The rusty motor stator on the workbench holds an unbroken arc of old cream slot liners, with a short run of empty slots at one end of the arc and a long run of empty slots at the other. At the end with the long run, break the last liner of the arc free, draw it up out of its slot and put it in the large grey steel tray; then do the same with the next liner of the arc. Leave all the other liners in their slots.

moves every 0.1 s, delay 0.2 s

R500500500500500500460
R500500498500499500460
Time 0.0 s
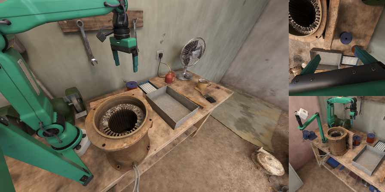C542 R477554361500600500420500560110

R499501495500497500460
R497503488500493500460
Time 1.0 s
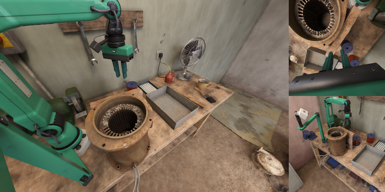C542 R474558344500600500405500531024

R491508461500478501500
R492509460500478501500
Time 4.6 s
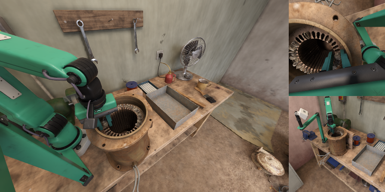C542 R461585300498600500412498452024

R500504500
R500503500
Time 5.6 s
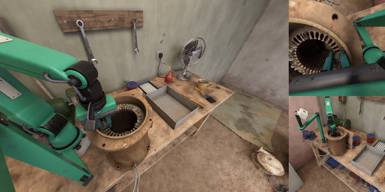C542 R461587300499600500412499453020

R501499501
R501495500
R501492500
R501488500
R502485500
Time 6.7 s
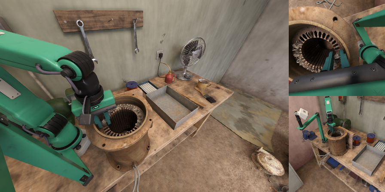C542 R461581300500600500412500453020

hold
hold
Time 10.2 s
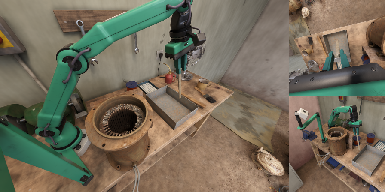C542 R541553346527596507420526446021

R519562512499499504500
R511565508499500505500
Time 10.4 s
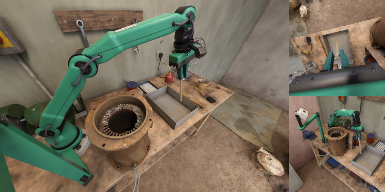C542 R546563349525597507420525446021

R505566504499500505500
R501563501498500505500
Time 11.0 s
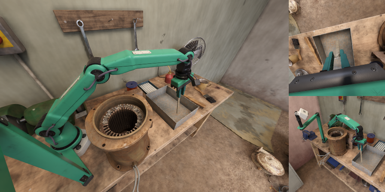C542 R551594352517598505418517445021

hold
hold
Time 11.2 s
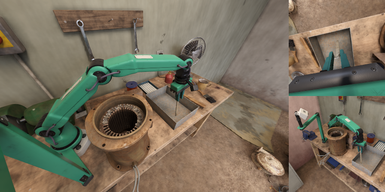C542 R551600352515599504418515445021

hold
hold
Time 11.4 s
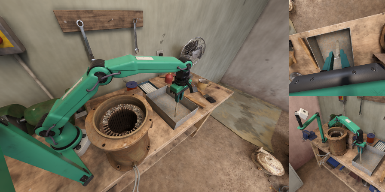C542 R551602352514599504418514445021

R499504502500500500508
R497508504
R494510509
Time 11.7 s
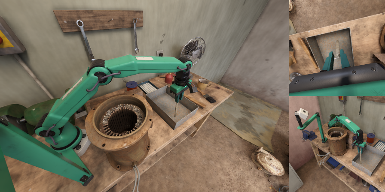C542 R551602352514599504418514445021

R491509514500500500508
R488507519500500501500
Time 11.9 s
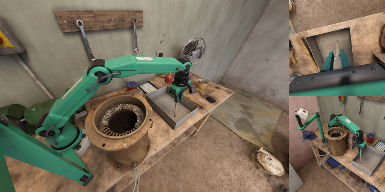C542 R551603353514599504418514445021

R485505523
R481506531500500502500
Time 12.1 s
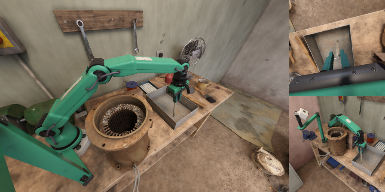C542 R549605355514599504418514445021

R477511538
R475517544501500502500
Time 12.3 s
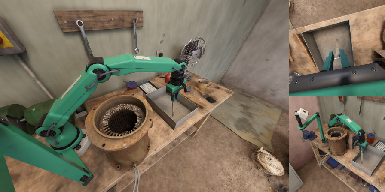C542 R547605359513599504418514445021

R475522545
R477528543500500502500
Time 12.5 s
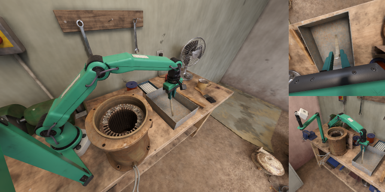C542 R543607366512599505418513445021

R478533541500500502508
R480537538
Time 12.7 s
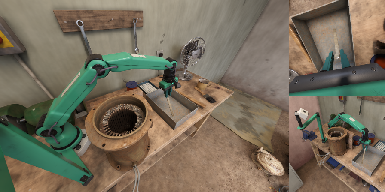C542 R539610374511599505417512445021

R482539535
R485543531
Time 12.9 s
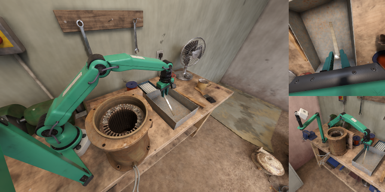C542 R535616380510599505417511445021

R488546527501500500508
R490548524
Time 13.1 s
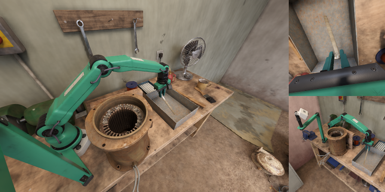C542 R533623386509599505417511445020

R493548519
R496542514
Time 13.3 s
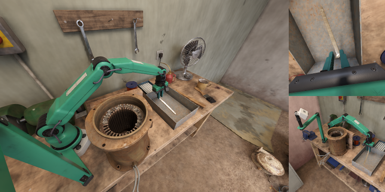C542 R531628390509599505417511445019

R499532509500500500497
R500518505
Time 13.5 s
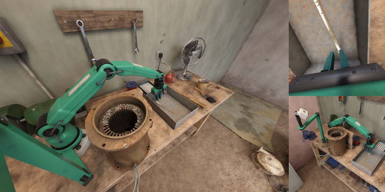C542 R530637393509599506417511445018

R500508502500500500497
hold
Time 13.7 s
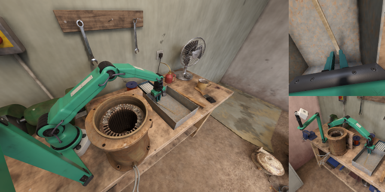C542 R529643395509599506417511445015

R500500500500500500497
R500500500
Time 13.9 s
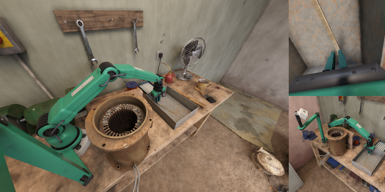C542 R529645395509599506417511445012

R500500500500500500497
hold
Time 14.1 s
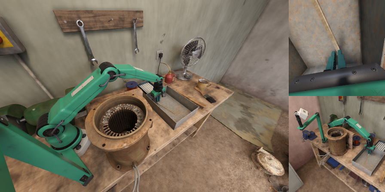C542 R529645395509599506417511445008

R500499500500500500524
R500495500
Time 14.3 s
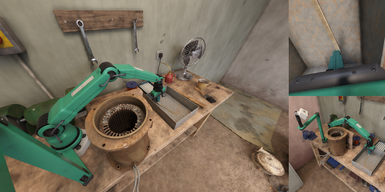C542 R529645395509599506417511445000

R500488500
R500475500
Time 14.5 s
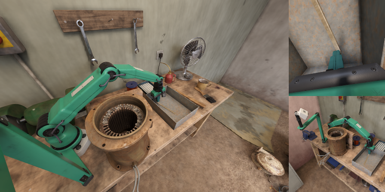C542 R529645395509599506417511445000

R500462500
R500449499
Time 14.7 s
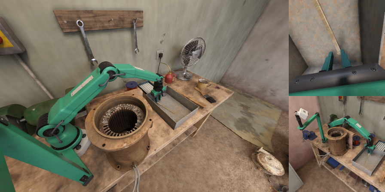C542 R529643395509599506417511445024

R499440498
R496437494
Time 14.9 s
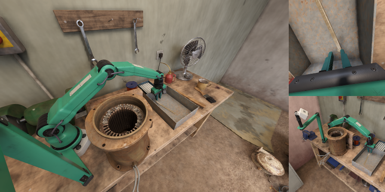C542 R529636395509599506417511445024

R492437489500501501500
R487439482499502501500
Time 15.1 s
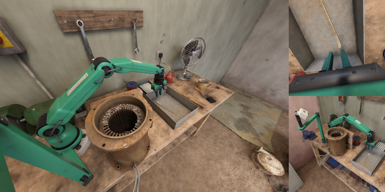C542 R529626395509599506417511445024

R484440477
R481442473499502501500
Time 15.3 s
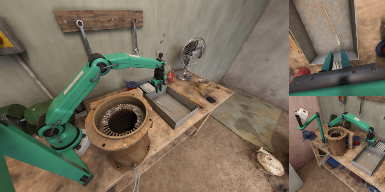C542 R528615393509599506417511445024

R480443471499502501500
R479443471499503501500
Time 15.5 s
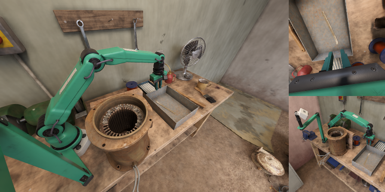C542 R525605389509599505416510446024

R479443471499503501500
R479443471
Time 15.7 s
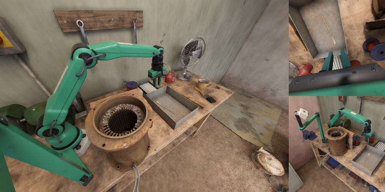C542 R522596385508600505415510447024

R479444470499502501500
R478449467499503502500
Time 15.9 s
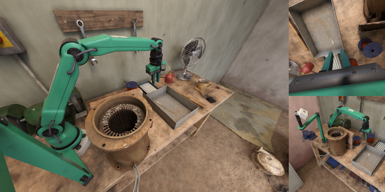C542 R518586380508600505415509449024

R475458464499503502500
R471470458499504502500
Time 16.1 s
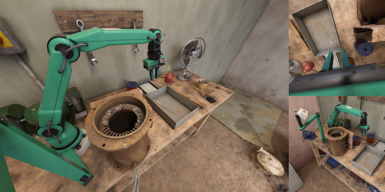C542 R514577375508600504414509450024

R467482453499504502500
R463491448499504502500
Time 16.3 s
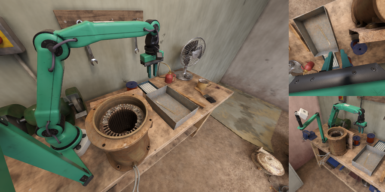C542 R510570369507600503413507452024

R462497446499504502500
R461499445499505502500
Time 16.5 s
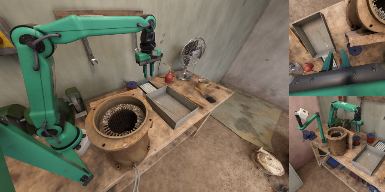C542 R504567361506600503412507454024

R461500445499505503500
R461500444499505503500
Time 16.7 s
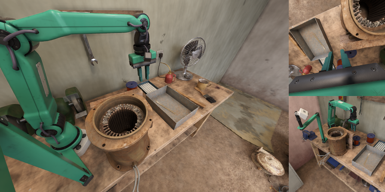C542 R499566354505600502411506455024

R461500444499504503500
R461500444499504503500
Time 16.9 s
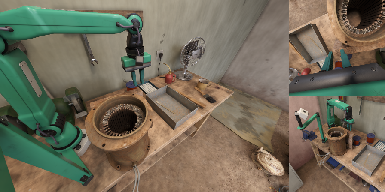C542 R491566343504600501409504459024

R460501445499504503500
R460501445499505503500
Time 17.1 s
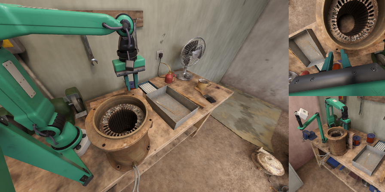C542 R484566333503600501408503461024

R461501445500505502500
R464506449500504502500
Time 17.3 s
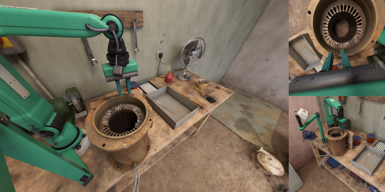C542 R477566324501600500407501463024

R467513456500504502500
R474523467
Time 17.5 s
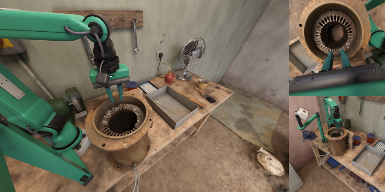C542 R471567315500600500406500466024

R482530478
R490529488
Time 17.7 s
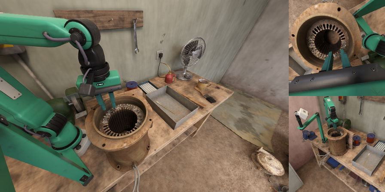C542 R465569308499600500405499468024

R495524495
R498514499
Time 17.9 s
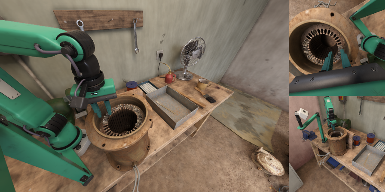C542 R462574304499600500405499468024

R499507500
hold
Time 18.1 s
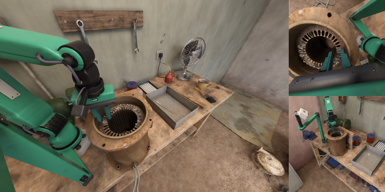C542 R461578304499600500405499468024

hold
hold
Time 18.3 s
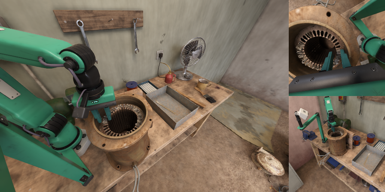C542 R461579304499600500405499468024

R500501500
R500502499500501501500
R499503499
R499504499
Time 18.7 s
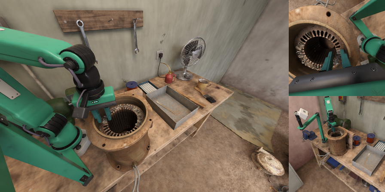C542 R461579304499600500405499468024

R499505500
R499506500
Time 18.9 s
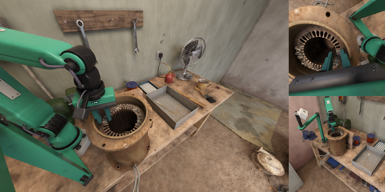C542 R461580303498600500405498469024

R499506500
R498505499
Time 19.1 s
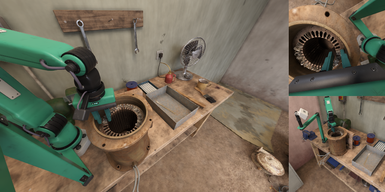C542 R461581303498600500405498469024

R498505499
R498505499
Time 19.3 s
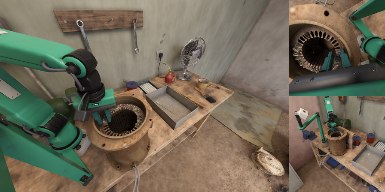C542 R461581303498600500405498469024

R499506500
R500507500
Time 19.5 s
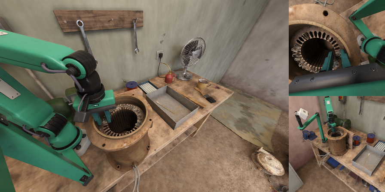C542 R460582303498600500405498469024

R500507500
R500507500
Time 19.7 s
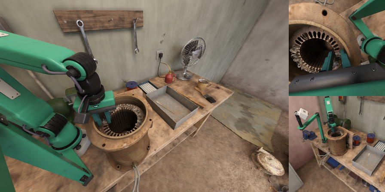C542 R460583303498600500405498469024

R500507500
R500507500
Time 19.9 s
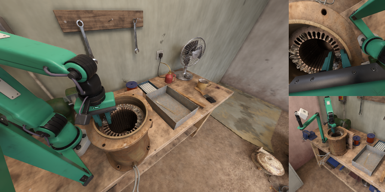C542 R460585303498600500405498469024

R500506500
R500505500
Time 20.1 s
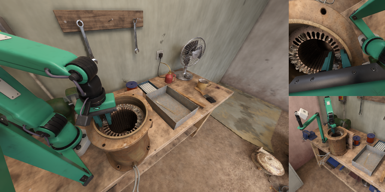C542 R460586303498600500405498469024

R500504500
hold
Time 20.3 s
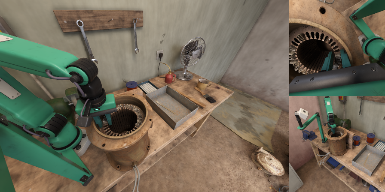C542 R460587303498600500405498469024

hold
R500502500500500499476
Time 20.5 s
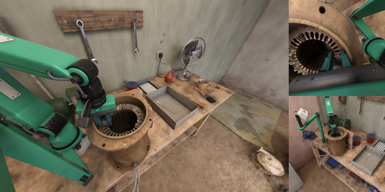C542 R460587303497600500405498469024

hold
hold
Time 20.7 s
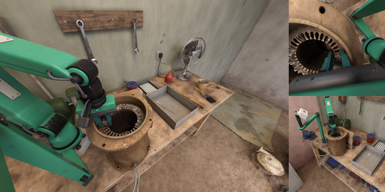C542 R460587303498600500405498469024

hold
hold
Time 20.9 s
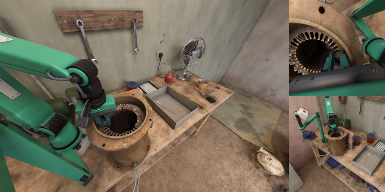C542 R460587303498600500405498469018

hold
R500499500
R500495500
R500492500
R500488500
R500485500
R500482500500500499500
R500488499
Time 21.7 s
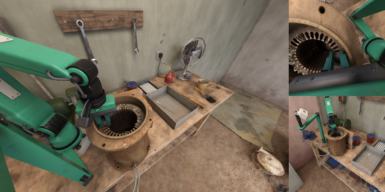C542 R460587303498600500405498469018

R500491499
R500493500500500499500
